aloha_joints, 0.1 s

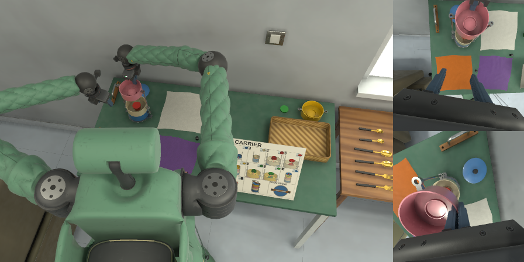R joints 88 3 -110 69 -84 70 -9, 857 177 228, 0 0 -100, 96 -28 0, 3. L joints 96 64 -107 129 74 -69 46, 642 272 348, 23 -9 -97, -38 -93 0, 56. Torso joints 887. Base. Camera -306 -233 1672, 51 5 -86, 2 -100 -5
[1.668, 1.118, -1.860, 2.246, 1.286, -1.208, 0.794, 0.51, 1.544, 0.057, -1.927, 1.204, -1.472, 1.224, -0.156, 0.03, 0.887, 0.000, 0.000, 0.000]

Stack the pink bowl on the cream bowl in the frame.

[1.668, 1.118, -1.860, 2.246, 1.286, -1.208, 0.794, 0.51, 1.542, 0.056, -1.927, 1.200, -1.471, 1.224, -0.158, 0.00, 0.887, 0.000, 0.000, 0.000]
